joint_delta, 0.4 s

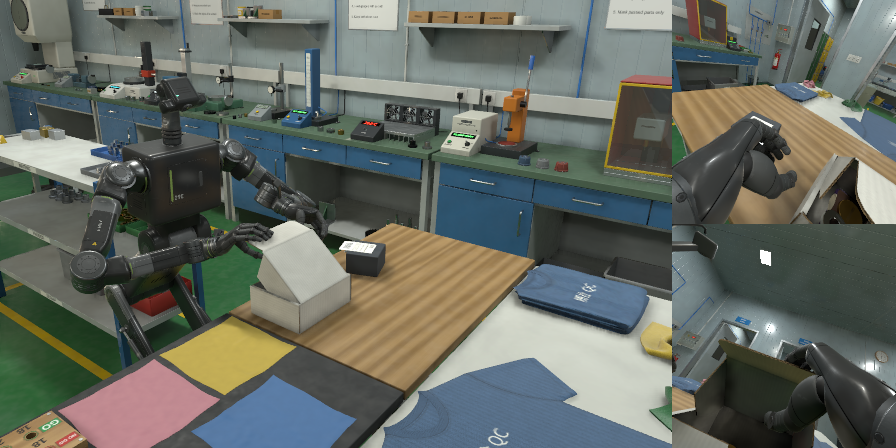R joints 48 43 -74 122 -58 -51 111, 498 -37 1004, 82 48 -32, 35 2 94, 71, tips 15 4 124, 21 90 126, 4 89 125, -13 90 122, -27 89 108. L joints 42 36 -49 131 -6 -101 128, 507 175 972, 74 -33 -59, -45 -89 -7, 24, tips 15 -27 124, 21 -67 125, 4 -66 125, -12 -67 122, -28 -69 109. Torso joints 267. Base. Camera 1637 -1045 1659, -61 71 -36, 76 65 1

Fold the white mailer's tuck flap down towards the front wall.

R505488498520549461436475t500514500i500486500m500485501r500486500l500500501 L500500500500500500500499t500500500i500499500m500500500r500501500l500500500 B500500500
